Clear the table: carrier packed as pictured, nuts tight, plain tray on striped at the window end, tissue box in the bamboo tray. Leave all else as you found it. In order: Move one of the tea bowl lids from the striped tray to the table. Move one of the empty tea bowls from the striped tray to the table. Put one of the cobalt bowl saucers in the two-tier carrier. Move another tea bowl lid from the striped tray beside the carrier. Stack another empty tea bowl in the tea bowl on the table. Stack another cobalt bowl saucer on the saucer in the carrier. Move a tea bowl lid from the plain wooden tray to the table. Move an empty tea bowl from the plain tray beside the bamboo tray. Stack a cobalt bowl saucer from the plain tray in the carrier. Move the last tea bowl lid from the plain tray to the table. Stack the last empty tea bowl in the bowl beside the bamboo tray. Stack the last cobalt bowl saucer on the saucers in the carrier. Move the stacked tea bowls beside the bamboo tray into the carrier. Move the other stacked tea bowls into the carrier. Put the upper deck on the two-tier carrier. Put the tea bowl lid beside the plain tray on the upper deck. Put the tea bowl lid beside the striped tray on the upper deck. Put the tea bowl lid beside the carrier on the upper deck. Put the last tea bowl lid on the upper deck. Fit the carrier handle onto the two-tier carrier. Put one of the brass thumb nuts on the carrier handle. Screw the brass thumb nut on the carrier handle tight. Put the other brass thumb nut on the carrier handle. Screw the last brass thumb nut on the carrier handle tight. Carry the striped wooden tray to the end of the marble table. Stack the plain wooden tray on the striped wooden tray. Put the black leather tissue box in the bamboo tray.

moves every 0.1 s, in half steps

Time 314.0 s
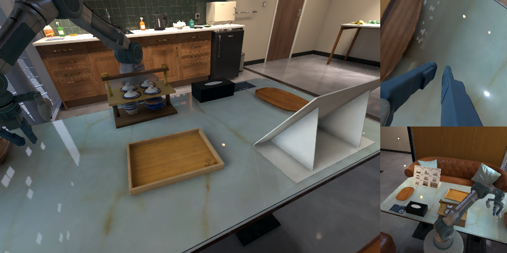C534 R353594377484597520579501561016e387485444

R614484545502464499500
R616484544502464499500
R617484543501464497500
R616482544501464497500
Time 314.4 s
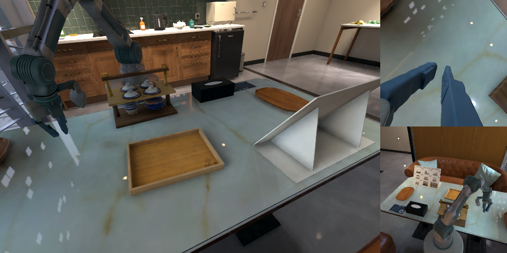C534 R378591386479597515560500580016e401473453

R616482544502464499500
R617484543500464500500
R617486543499464498500
R616484544501464497500
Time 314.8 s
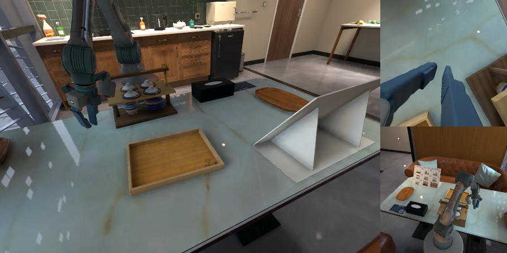C534 R403588394475596508535501594016e414465462

R616484544502464499500
R617484543502464499500
R617484543501464497500
R616484541501464497500
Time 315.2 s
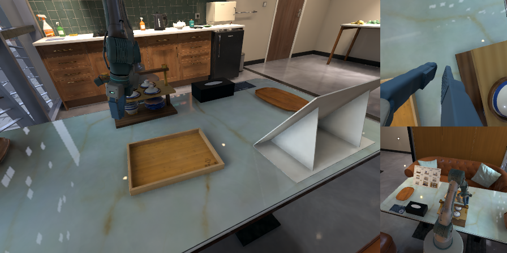C534 R428585403474596502509501600016e425460471

R616484541501464497500
R619484542502464499500
R619484542502464499500
R619484542501464497500
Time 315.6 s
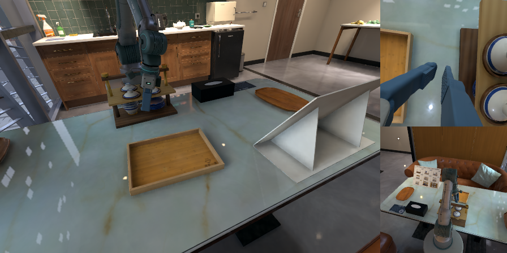C534 R454582412474596495481500598016e435459478

R617484543501464497500
R619484542501464497500
R620486539501464497500
R620486539502462499500
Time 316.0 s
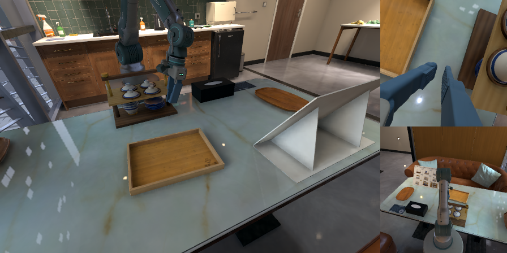C534 R479579420477596488455500590016e444459484

R619484542502462499500
R619484542501464497500
R619486542501464497500
R619490542499462498500
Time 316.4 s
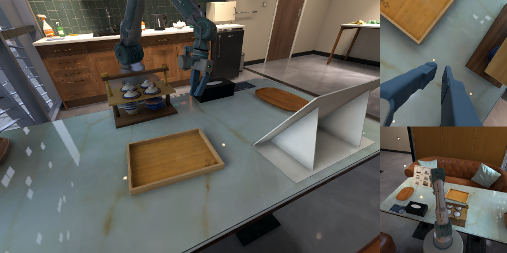C534 R505577429480597483432500574016e454462489

R618494540499462498500
R618498540501462497500
R618504540502460499500
R618512540501458497500
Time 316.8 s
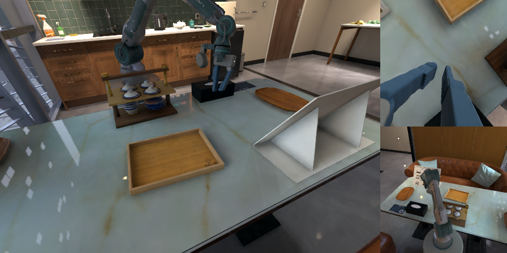C534 R530577438486596478414499551016e466468492

R616518541501458497500
R615522539501456497500
R615526539501454497500
R615530539501454497500
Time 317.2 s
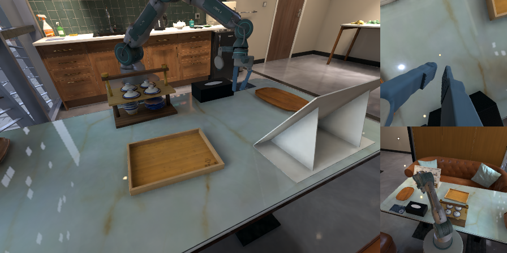C534 R556582447494597475402499521016e479478495

R615532539499454498500
R615534539499454498500
R614534537501454497500
R613534538500456496500
